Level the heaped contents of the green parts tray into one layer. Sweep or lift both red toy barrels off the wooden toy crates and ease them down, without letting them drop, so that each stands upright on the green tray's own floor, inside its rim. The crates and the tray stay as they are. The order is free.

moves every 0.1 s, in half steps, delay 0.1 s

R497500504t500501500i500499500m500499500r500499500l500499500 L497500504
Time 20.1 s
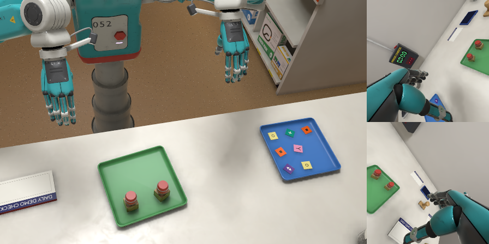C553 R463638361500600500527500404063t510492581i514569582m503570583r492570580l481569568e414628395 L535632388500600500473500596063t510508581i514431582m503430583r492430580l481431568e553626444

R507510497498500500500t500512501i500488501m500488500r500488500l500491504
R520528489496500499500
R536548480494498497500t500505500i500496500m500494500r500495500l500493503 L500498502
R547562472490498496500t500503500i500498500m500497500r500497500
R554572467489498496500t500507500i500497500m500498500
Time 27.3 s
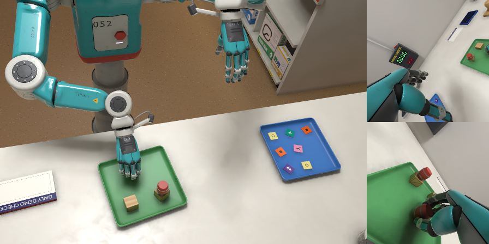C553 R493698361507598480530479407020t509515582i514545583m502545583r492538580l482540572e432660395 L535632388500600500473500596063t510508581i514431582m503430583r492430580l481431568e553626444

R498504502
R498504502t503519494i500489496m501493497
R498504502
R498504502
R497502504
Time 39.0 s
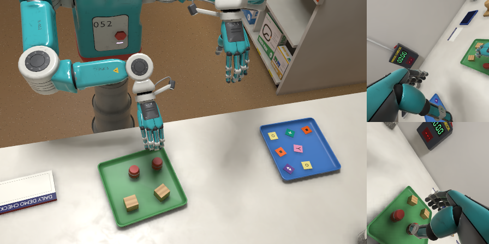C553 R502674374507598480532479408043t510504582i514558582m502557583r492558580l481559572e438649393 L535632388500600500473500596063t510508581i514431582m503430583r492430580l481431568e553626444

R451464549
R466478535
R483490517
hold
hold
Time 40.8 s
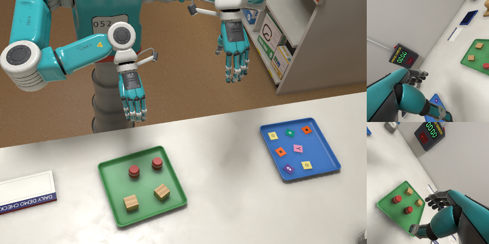C553 R493668382507598480532479408043t510504582i514558582m502557583r492558580l481559572e435647392 L535632388500600500473500596063t510508581i514431582m503430583r492430580l481431568e553626444

done
